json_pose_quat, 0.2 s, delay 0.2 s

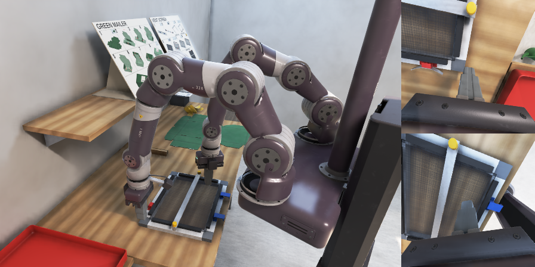R 345 27 73, 0 0 -100, -59 -81 -1, 0. L 399 303 60, 0 -1 -100, -41 91 0, 0. Base. Camera -144 710 681, 55 -71 -44, -77 -63 4
{"right": {"position": [0.345, 0.027, 0.073], "rotation": [0.003, -0.950, 0.311, -0.001], "gripper": 0.000}, "left": {"position": [0.399, 0.303, 0.060], "rotation": [0.001, 0.212, -0.977, 0.003], "gripper": 0.000}, "base": [0.000, 0.000, 0.000]}

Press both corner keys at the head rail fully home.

{"right": {"position": [0.401, 0.017, 0.073], "rotation": [0.002, -0.826, 0.564, -0.004]}, "left": {"position": [0.393, 0.311, 0.039], "rotation": [0.004, 0.216, -0.976, 0.002]}}
